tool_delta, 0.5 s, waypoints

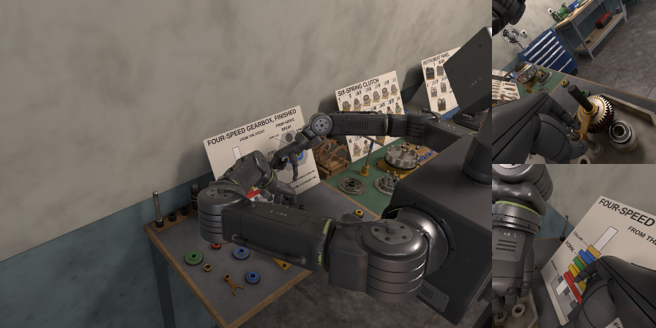R 133 673 906, -8 91 -42, -98 0 19, 48, tips 13 -2 105, 13 81 105, 6 36 62, -9 34 55, -18 33 50. L 136 726 796, 5 100 -8, -94 2 -34, 6, tips 13 -27 104, 13 -53 105, 6 -38 54, -9 -35 49, -18 -35 44. Base. Camera 825, 2 57 82, 100 -3 0

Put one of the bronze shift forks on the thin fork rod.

R500501500500500501501t500500500i500500500m500501499r500500500l500500500 L496507492500500497503t500503500i500497500m500500500r500500500l500500500 B500500500
